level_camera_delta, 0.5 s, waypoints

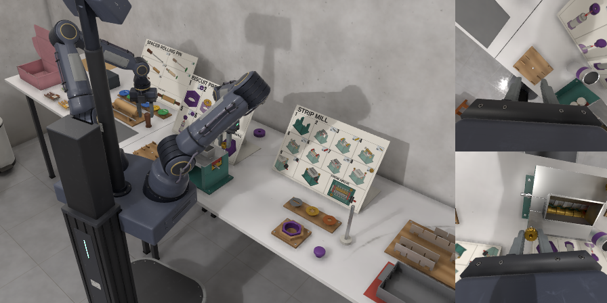R -13 976 1470, 0 100 0, -88 0 48, 27. L -359 951 1665, 1 100 0, 100 -1 -4, 40. Base. Camera 1148, 0 57 82, 100 0 0

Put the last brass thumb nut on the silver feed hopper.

R500510501500500500474 L500500500 B500500500
